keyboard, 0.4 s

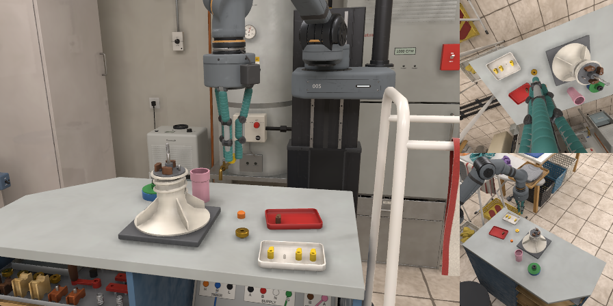R -2 229 796, 0 100 -1, -99 0 -15, 13. Camera 436, -1 28 96, 100 2 0

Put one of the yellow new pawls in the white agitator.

> a63 r39 w46 e3 x4
